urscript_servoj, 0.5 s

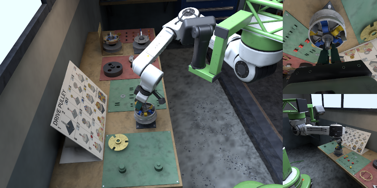R joints 20 95 -105 116 -113 72 -99, 707 235 101, 33 9 -94, -36 93 -3, 13. Torso joints 426. Base. Camera 109 757 914, 54 -49 -68, -70 -72 -4
servoj([0.3423, 1.6602, -1.8393, 2.0299, -1.9701, 1.2524, -1.7250])
rq_move(220)
set_torso([0.426])
set_base([0.000, 0.000, 0.0000])

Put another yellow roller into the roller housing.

servoj([0.3371, 1.6475, -1.8545, 2.0248, -1.9880, 1.2417, -1.7320])
rq_move(233)
set_base([0.000, 0.000, 0.0001])
